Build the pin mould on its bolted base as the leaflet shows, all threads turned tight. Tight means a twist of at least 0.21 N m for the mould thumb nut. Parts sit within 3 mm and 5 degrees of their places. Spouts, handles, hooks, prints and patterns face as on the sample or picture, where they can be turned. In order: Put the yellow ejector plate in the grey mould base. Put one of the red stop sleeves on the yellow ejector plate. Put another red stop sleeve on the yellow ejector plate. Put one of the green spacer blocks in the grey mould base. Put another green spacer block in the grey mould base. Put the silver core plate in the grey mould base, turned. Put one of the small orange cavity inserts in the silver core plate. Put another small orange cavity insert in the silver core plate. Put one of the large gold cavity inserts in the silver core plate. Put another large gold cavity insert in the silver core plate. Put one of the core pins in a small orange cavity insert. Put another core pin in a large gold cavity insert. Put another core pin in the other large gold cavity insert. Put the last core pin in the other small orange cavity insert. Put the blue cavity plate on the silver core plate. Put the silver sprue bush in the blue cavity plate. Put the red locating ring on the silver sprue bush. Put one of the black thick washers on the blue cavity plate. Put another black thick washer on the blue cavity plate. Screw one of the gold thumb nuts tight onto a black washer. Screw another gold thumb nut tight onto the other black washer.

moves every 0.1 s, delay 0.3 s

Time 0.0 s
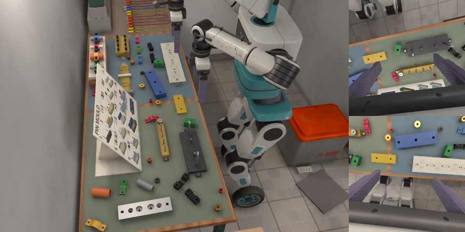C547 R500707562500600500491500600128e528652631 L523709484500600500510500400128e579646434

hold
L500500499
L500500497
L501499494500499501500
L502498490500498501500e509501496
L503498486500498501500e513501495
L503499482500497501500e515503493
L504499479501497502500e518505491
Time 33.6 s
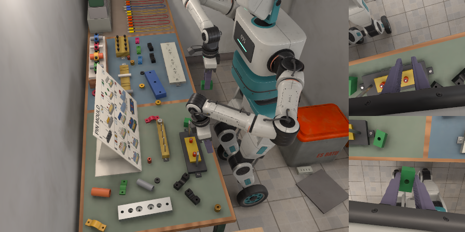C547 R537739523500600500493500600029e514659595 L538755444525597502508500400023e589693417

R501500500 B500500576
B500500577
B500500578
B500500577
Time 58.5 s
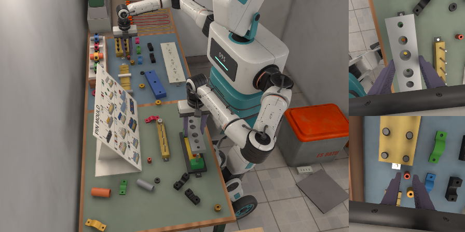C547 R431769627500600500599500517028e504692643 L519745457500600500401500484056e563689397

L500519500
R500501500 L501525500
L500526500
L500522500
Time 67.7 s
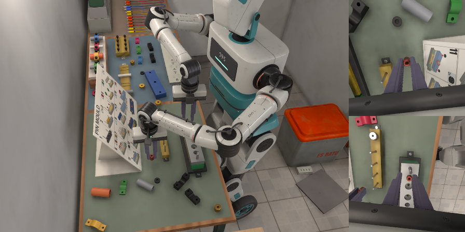C547 R511741480500600499600500504025e478663550 L478765444499600500401499484017e547697407

R475508546501509500500 L546481500
R476507545501509500500 L545481500
R476508545501509500500 L543484500
R475507546501509500509 L541488499
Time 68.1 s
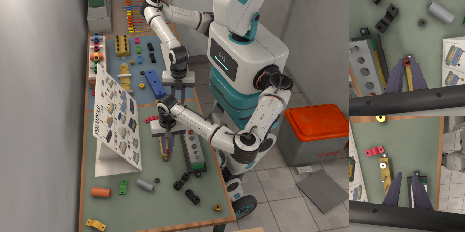C547 R502743497500600499600500493025e474663567 L495757444499600500401499484017e557694400

R475507546501508500500 L533498500
R476507545501508500500e511509550 L524508500
R475508545501509500500 L513511500
R475507545501509501500 L505509500
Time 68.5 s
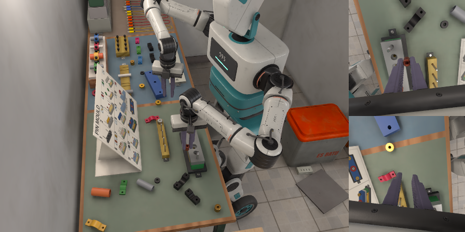C547 R491746518500600499598500479025e473667590 L514750444499600500401499484017e570691394

R475508546501509501500
R475507545501509500500 L500502500
R476507545501508500500
R475507545501508500500
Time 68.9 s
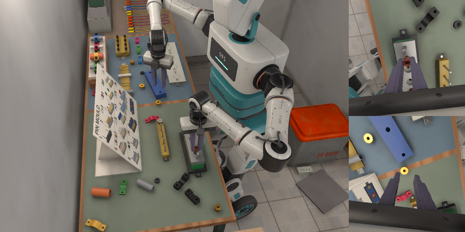C547 R480749538500600499594500466034e479673613 L521754444500600500401500484017e576693392

R475508545501509500500
R475508546501509501500
R476507545500509501500
R476507545500509500500
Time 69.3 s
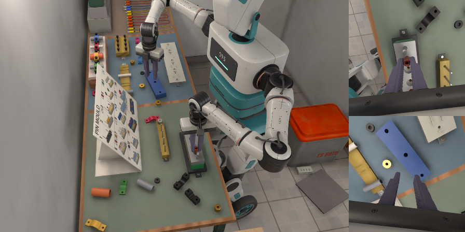C547 R469753558501600499589499454034e490682630 L521754444500600500401500484017e576693392

R475507545501509500500
R475507545501508501500
R475507545501508501500
R476507545501509500500
